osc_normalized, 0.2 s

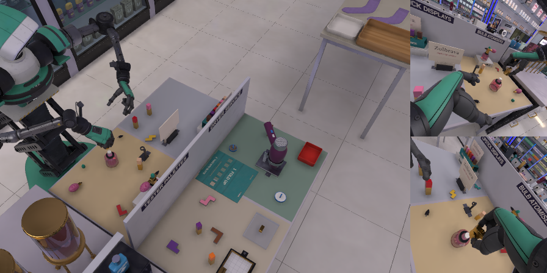R 609 -52 143, -1 0 -100, 81 59 0, 11, tips 16 28 124, 16 64 125, 6 44 63, -10 42 56, -22 41 51. L 491 152 132, 0 -86 -50, -100 0 0, 88, tips 15 5 125, 23 -98 126, 6 -98 125, -10 -40 66, -21 -39 60. Base. Camera 1459 -640 1397, -32 54 -78, 84 54 3

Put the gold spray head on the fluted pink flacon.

[0.001, 0.006, -0.019, 0.000, 0.000, 0.000, 1.00, 0.000, 0.000, 0.000, 0.000, 0.000, 0.000, 0.000, 0.000, 0.000, 0.000, 0.000, 0.000, 0.000, 0.000, 0.000, 0.050, -0.061, -0.018, 0.000, 0.000, 0.000, -0.84, 0.000, 0.000, 0.000, 0.000, 0.000, 0.000, 0.000, 0.000, 0.000, 0.000, 0.000, 0.000, 0.000, 0.000, 0.000, 0.000, 0.000, 0.000]
